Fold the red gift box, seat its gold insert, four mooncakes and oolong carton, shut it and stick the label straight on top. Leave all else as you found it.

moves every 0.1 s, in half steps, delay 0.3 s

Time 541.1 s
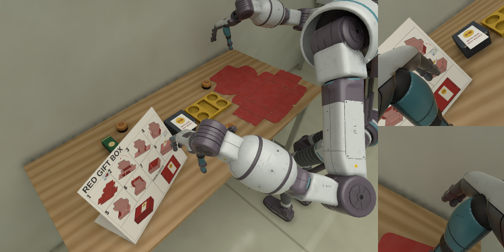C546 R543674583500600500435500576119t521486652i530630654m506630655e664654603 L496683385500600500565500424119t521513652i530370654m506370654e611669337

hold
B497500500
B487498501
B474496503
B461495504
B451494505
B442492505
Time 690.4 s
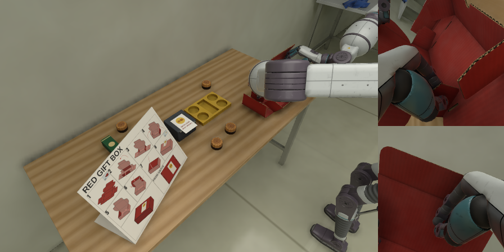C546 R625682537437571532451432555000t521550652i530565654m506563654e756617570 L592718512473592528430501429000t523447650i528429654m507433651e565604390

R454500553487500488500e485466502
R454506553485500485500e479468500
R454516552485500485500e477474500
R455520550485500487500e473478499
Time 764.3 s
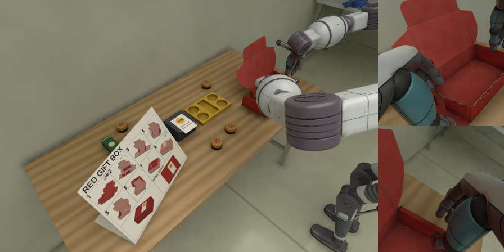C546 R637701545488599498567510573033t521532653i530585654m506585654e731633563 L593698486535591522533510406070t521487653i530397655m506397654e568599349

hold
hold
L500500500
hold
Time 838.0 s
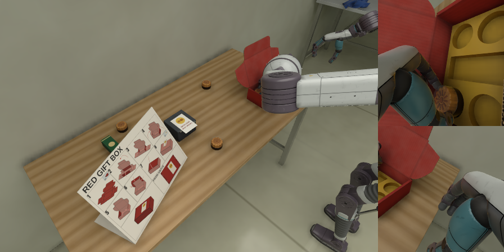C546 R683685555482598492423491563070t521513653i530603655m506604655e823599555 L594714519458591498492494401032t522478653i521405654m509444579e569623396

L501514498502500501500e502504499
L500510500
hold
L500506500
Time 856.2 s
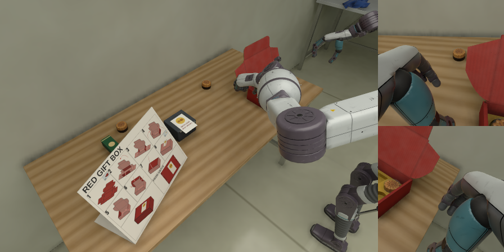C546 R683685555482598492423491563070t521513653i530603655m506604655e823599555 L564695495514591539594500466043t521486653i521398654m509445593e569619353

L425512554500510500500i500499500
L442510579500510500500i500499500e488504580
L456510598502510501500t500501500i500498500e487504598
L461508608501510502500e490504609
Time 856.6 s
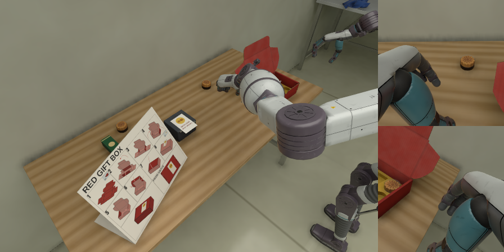C546 R683685554482598492423491563070t521513653i530603655m506604655e823599555 L544697499518591538591499459045t521487653i521397654m509445593e569617355

L464514606499510502500t500501500e497510613
L463508608499510502500t500501500i500499500e503508615
L465510609501510502500t500502500i500499500e510510619
L465514609501510502500i500499500e515514623
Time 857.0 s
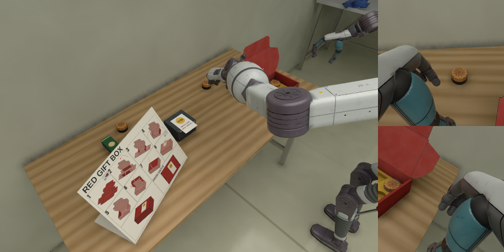C546 R683685555483598492423491563070t521513653i530603655m506604655e823599555 L534699518521591537588499452047t521488653i521396654m509445593e566618373

L465510602502510501500
L479508567500506500500
hold
hold
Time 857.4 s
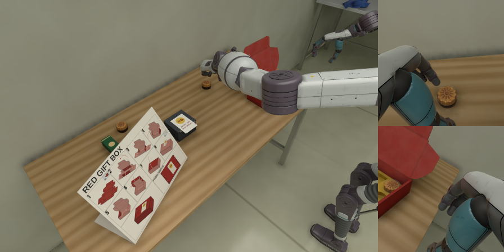C546 R683685555483598492423491563070t521513653i530603655m506604655e823598555 L527700540524590535583500445049t521490653i521395654m509445593e568619397

hold
hold
hold
L501504504
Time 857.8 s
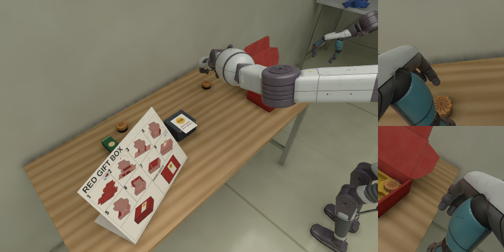C546 R683685555482598492423491563070t521513653i530603655m506604655e823599555 L525701545524591535582500443049t521490653i521395654m509445593e570621407

L501504504
hold
hold
L500500500
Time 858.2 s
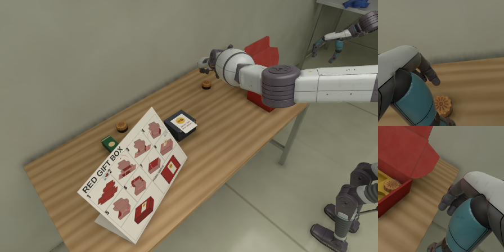C546 R683685555482598492423491563070t521513653i530603655m506604655e823599555 L525702546524591535582500443049t521490653i521395654m509445593e570621407

hold
L493508504
L478524512
L470538517
L475544516
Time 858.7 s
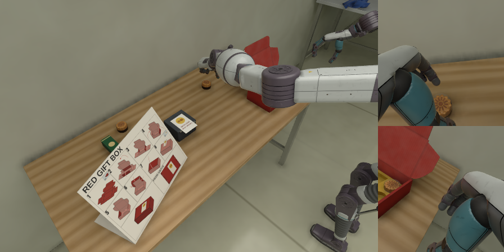C546 R683685555482598492423491563070t521513653i530603655m506604655e823599555 L525702546524590535582500443049t521490653i521395654m509445593e571622407

L481538509
L493536504
L498534499
L500534500e509514513
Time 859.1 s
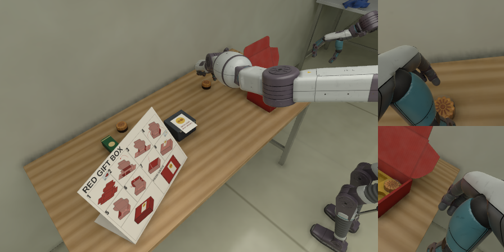C546 R683685555482598492423491563070t521513653i530603655m506604655e823599555 L520709549525590535582499443049t521490653i521395654m509445593e574628415

L500532500t500499500i500501500
L499526502
L500520500t500497500i500503500
L500510500t500496500i500504500
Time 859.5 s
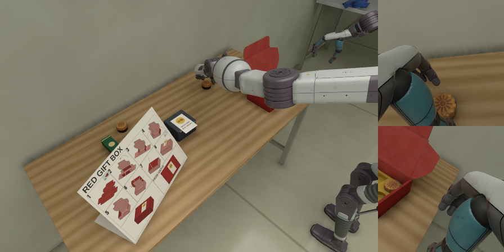C546 R683685555482598492423491563070t521513653i530603655m506604655e823599555 L519716549524590535582500443049t521490653i521395654m509445593e576631418

Lt500499500i500501500
Lt500498500i500502500
Lt500499500i500499500
Li500501500
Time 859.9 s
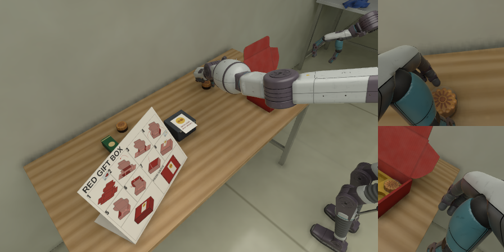C546 R683685555482598492423491563070t521513653i530603655m506604655e823599555 L519719549524590535582500443045t521487653i521398654m509445593e577633419

Li500501500
Lt500495500i500506500m500500499
Lt500498500i500502500m500500501
Lt500495500i500505500m500500499
Lt500499500i500501500m500500501
Li500502500
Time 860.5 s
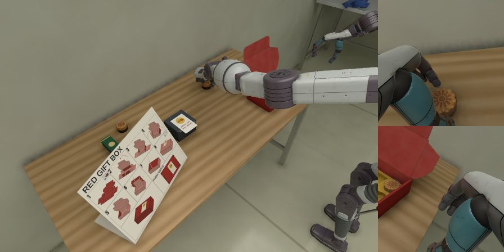C546 R683685555482598492423491563070t521513653i530603655m506604655e823599555 L519719549524590535582500443042t521485653i521400654m509445592e577633418

Lt500495500i501506500m500500499
Lt501489499i502512499m500501496
Lt501484498i502516498
Li501514498m500500496
Lt501484498i502516498m500500496
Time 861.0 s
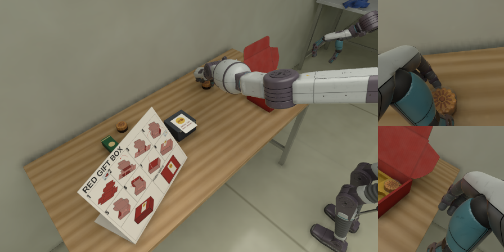C546 R683685555482598492423491563070t521513653i530603655m506604655e823599555 L519719549524590535582500443036t521481653i521404655m509445593e577633418

Lm500500496
Lm500500496
Li502515497m500500496
hold
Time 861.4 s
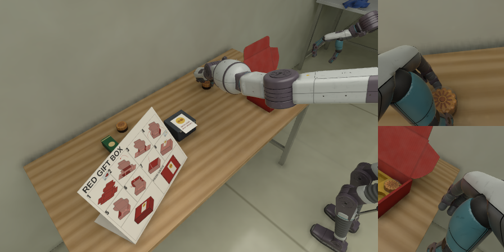C546 R683685555482598492423491563070t521513653i530603655m506604655e823599555 L519719549524590535582500443033t521479653i522407655m509446586e577633418

Lm500500496
hold
hold
Lm500498499
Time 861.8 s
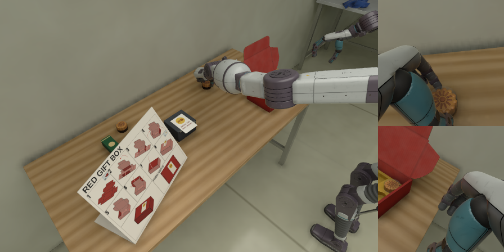C546 R683685555482598492423491563070t521513653i530603655m506604655e823599555 L519719549524590535582500443033t521480653i522407655m509446582e577633418

hold
L499498498
hold
L499498498
hold
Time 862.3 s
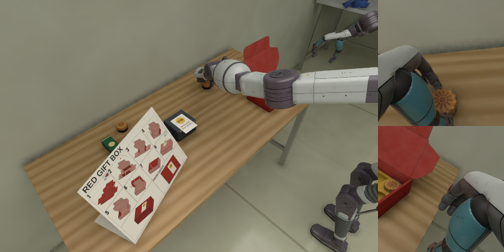C546 R683685555482598492423491563070t521513653i530603655m506604655e823599555 L519719549524590535582500443034t521480653i522407654m509444579e577633419

hold
L500484500
L499468498500502500500
L494448490500506500500
L493438479498510499500t502483498
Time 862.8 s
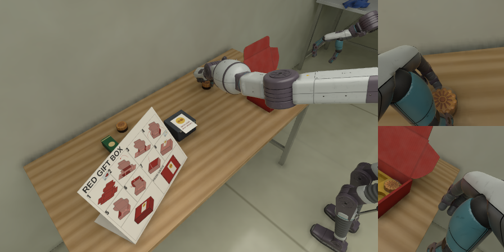C546 R683685555482598492423491563070t521513653i530603655m506604655e823599555 L519718549524590535582500443034t521480653i522407654m509444579e577633418

L493426465498514499500e475460456
L500424454496518499500
L512436437497520497500
L528456423497520497500
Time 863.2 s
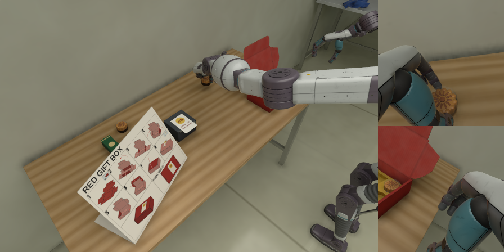C546 R683685555482598492423491563070t521513653i530603655m506604655e823599555 L518708546526591533580500439033t521479653i522407654m509444579e574629414

L538474409497522497500
L546480405497522497500e484484396
L550488402497522497500e489484397
L554490403497522495500e495488401
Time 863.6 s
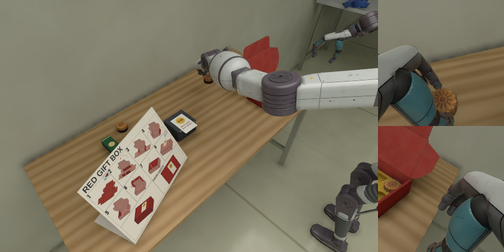C546 R683685555482598492423491563070t521513653i530603655m506604655e823599555 L522697532530591527571498430033t522479654i522407654m509444579e569622399

L555488409497522495500e501492409
L559490415495522495500e502492418
L573490431495522496500e505490431
L587494450495522496500e505492445
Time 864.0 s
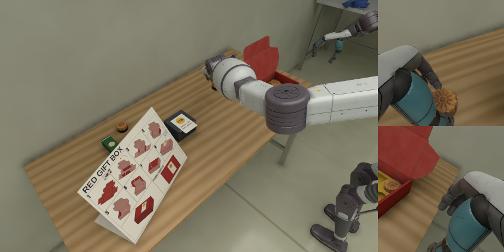C546 R683685555482598492423491563070t521513653i530603655m506604655e823599555 L532694513534592521560496420033t522479654i522407654m509444579e567619377

L600490470497524497500e504492464
L607494480495522495500e503494476
L610492487495522495500e502494484
L610494487495522496500e501496488
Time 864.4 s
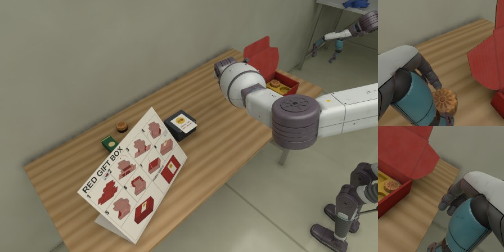C546 R683685555482598492423491563070t521513653i530603655m506604655e823599555 L548692499537592513547493412033t522479654i522407654m509444579e567616362

L612494486497522497500e500498492
L613494490497522497500e500500500
L607490503497522497500e498500514
L600494520497522497500e494502536
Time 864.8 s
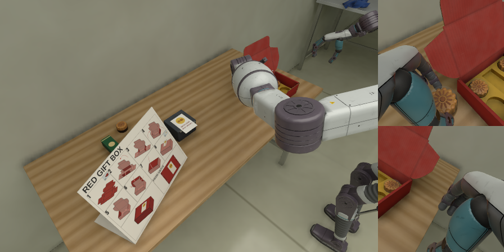C546 R683685555482598492423491563070t521513653i530603655m506604655e823598555 L570691496540592505533490406033t522479654i522407654m509444579e568615358

L596500542495522496500e491508560
L589500560495520496500e492512581
L586498572497520497500e494510594
L585502576497522497500e498514601
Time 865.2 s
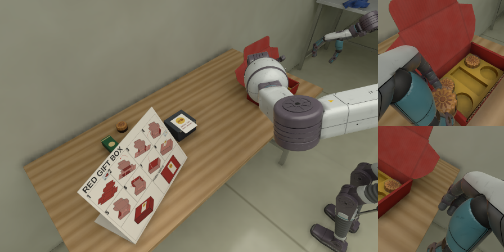C546 R683685554482598492423491563070t521513653i530603655m506604655e823599555 L592690497541591497519488403033t522479654i522407654m509444579e567615360

L585500576497522497500e504514605
L585500576499520498500e508514606
L585502576498520499500e511512607
L580502570498520499500e517512602
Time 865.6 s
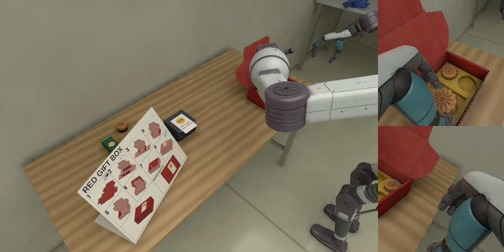C546 R683685555483598492423491563070t521513653i530603655m506604655e823599555 L610690511542590487503485401033t522479654i522407654m509444579e566617378

L551496548
L518498518500504500500
L501502498
hold
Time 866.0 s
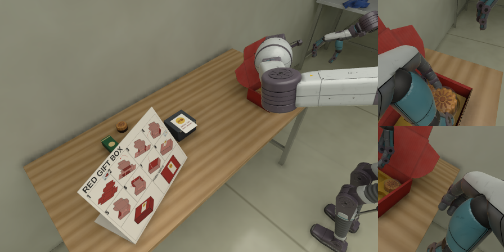C546 R683685555482598492423491563070t521513653i530603655m506604655e823598555 L627690526540589480489483402033t522479654i522407654m509444579e570620403

hold
hold
L511542511500498500500
L522582519500496500500
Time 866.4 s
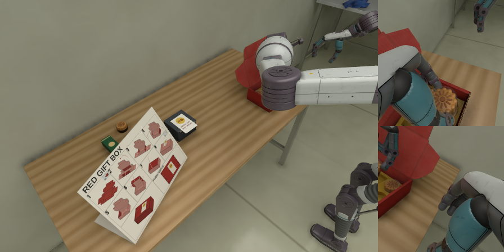C546 R683685554482598492423491563070t521513653i530603655m506604655e823598555 L627690526540589480489483402033t522479654i522407654m509444579e570620404

L525598515e515548527
L518578511e513534520
L509556505
L506538500
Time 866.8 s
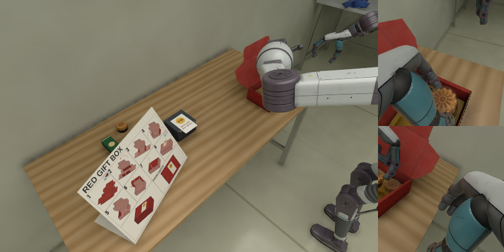C546 R683685555482598492423491563070t521513653i530603655m506604655e823598555 L630701528541589480490482402033t522479654i522407654m509444579e571625406

L504524501
L501516502
L500508506
L500506506
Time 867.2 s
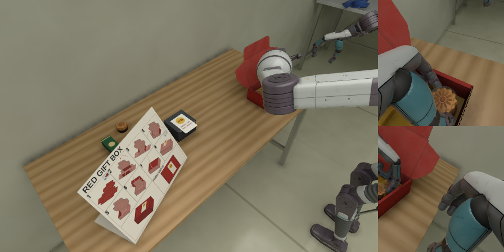C546 R683685555482598492423491563070t521513653i530603655m506604655e823599555 L632712529540589480490483402033t522479654i522407654m509444579e574631409

L501504504504500499500
L500502500509500498500
L499504496513500497500
L498504493517500499500
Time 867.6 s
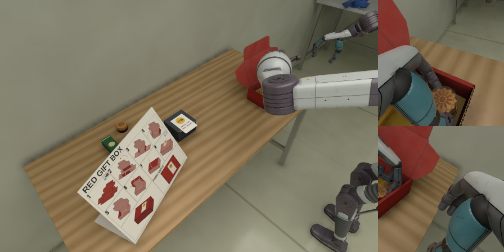C546 R683685555482598492423491563070t521513653i530603655m506604655e823599555 L632713531541589481490484402033t522479654i522407654m509444579e574633409

L498506491517498499500
L498508491517498499500
L500510494511500499500
L501512496506500500500
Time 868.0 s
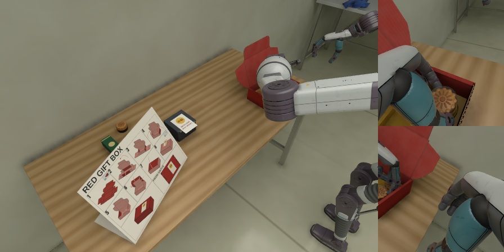C546 R683685555482598492423491563070t521513653i530603655m506604655e823599555 L632714530541590489490493401033t522479654i522407654m509444579e574635405

L501512498
L501512498e500502500
L500508500e499500502
Le499498502
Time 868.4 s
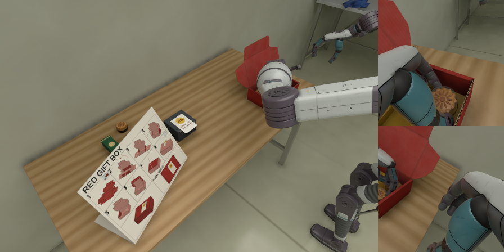C546 R683685555482598492423491563070t521513653i530603655m506604655e823599555 L632716529542591496491500400033t522479654i522407654m509444579e574638400

hold
L500502500
hold
hold
Lt501486497i501513498
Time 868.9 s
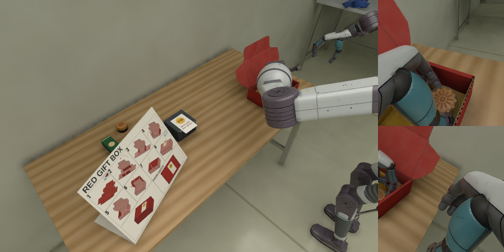C546 R683685555482598492423491563070t521513653i530603655m506604655e823599555 L632718529542591496491500400033t522479654i522407654m509444579e574638400

Lt501487498i501512499
L500502500t501494499i501506499
Lt500500501i500501500
L500500500t499501501i500499500
L498498499t499501500
L494490500t500502500
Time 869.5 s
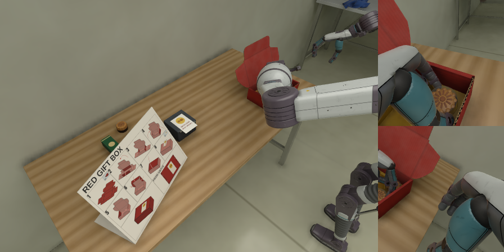C546 R683685555482598492423491563070t521513653i530603655m506604655e823599555 L632718529542591496491500400034t522479653i521406655m509444579e574638400

L489478501i501499500
L481458501t500503500i500498500
L475442501t500502500m500501502
R498492501498502501500 L466424503t500501500m500501507e486460490
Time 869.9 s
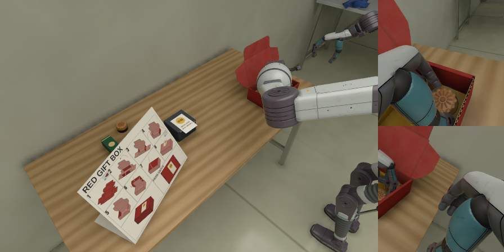C546 R683685555482598492423491563070t521513653i530603655m506604655e823599555 L631717529542591496491500400037t522481654i521404655m509444579e574638400

R490476506 L460414501t499499500m500500507e485452487
R485462510495504503500t500499500 L453410491499498502500t499500500i500499500m500500507e482450474
R482460512493506502500 L449418473501494504500m500500506e481452455
R485460510493506502500 L449426452502490507500i500498500m500501506e481450434
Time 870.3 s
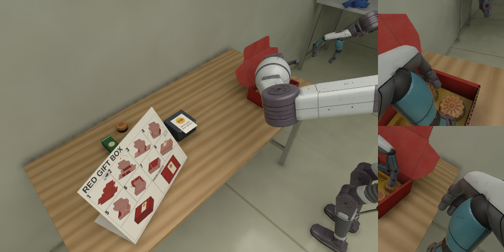C546 R683684555482598491423491563070t521513653i530603655m506604655e823599555 L626706529542591496491500400039t522483654i521403655m509445582e572633398

R483456510495504505500 L448434433501486511500i500499500e482448416
R483458508495504505500i500501500m500501500 L449442421501484513500t500501499i500498500e487450405
R485458510493504502500 L448446419501482513500e493456400
R484458512493504502500 L448442421503482513500t500502500e499456400
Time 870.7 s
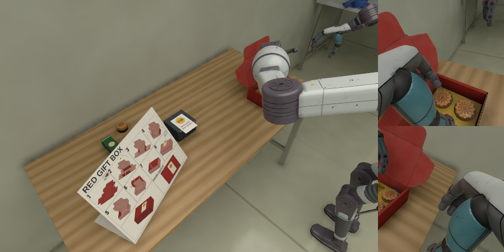C546 R679676557480597488425493566071t521512653i530603655m506604655e822596555 L616689525539592499495501400039t521483654i521401655m509445591e568622389

R484462512493506502500 L446446418501482513500i500499500e505462400
R482460512495506503500 L448446419501482513500t500502500i500499500e511464403
R483458510495506503500 L448444419501482513500i500499500e515466402
R485460510495504503500t500499500 L448448419501482513500t500501500i500498500e519470404
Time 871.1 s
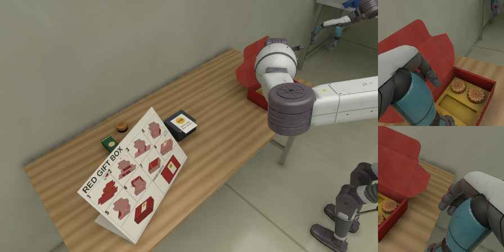C546 R676667559477596484428494569072t521512653i530604655m506605655e821594556 L604676507529596506509503400042t521485653i521400655m509446592e566611364

R485458510493504504500 L446444420502482515500t500501500e524470407
R483460510493504504500 L448446419500482515500t500502500i500498500
R482458512495506503500 L448446419501484513500t500501500
R484460512495506503500i500501500m500501500 L448446419501484513500t500502500i500499500
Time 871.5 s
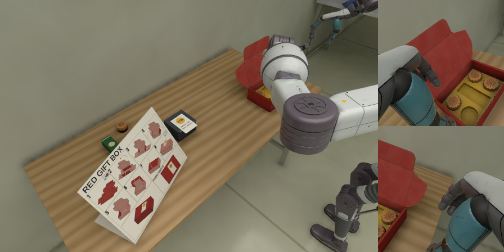C546 R672658561474595481431496572073t521512653i530604655m506605655e820592556 L592665490519598510522506403044t521486653i521398655m509446592e570604343

R485460510493504502500 L448448421500482515500t500501500i500499500
R485460510493504502500 L448446421500482515500t500502500i500498500
R484458512495504503500 L448446421501482513500
R482458512495506505500t500499500i500501500m500501500 L448444421503482513500t500502500i500498500
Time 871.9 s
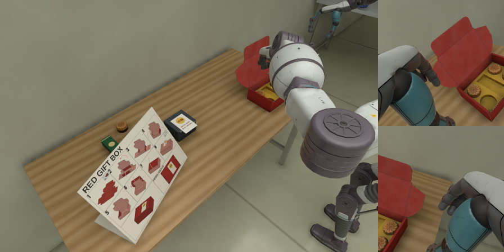C546 R669650563471593478433497575073t521511653i530605655m506605655e818589557 L581653474508599513533510406046t521488653i521397655m509446592e578600325

R483460510493506504500e486482504 L448446419503482513500
R488470507 L460458437501486511500
R495482505 L480480467498492506500
hold
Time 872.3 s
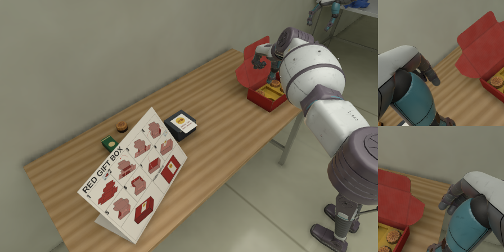C546 R666642565468592475435499576074t521511653i530605655m506605655e816588558 L571644459498599515543515411048t521489653i521395655m509446592e585598312

hold
L499500504
hold
hold
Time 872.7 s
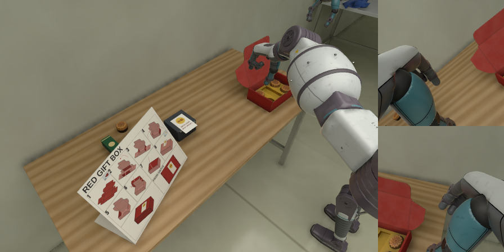C546 R664638565467591473437500577075t521510653i530606655m506606655e815586558 L565638451492598515548517414049t521490653i521394655m509446592e590597305

R501498496 L499498498
hold
hold
hold
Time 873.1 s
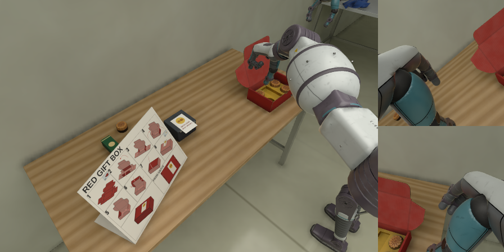C546 R664638566467591473437500577075t521510653i530606655m506606655e815586558 L565638451492599515548517414049t521490653i521394655m509446592e590597305

hold
B500502500
B501504500
B501507500
